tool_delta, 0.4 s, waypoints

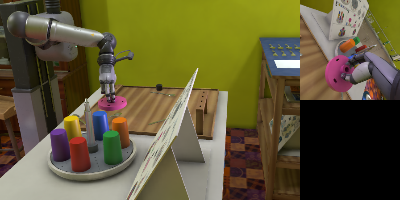R -152 412 1087, 0 100 0, 0 0 -100, 22, tips 13 21 104, 20 56 105, 5 56 105, -9 35 49. Base. Camera 1336, -2 37 93, 100 4 0

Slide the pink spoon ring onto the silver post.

R483565414500500498485t501518495i499492498m500493497r500500499 B500500500
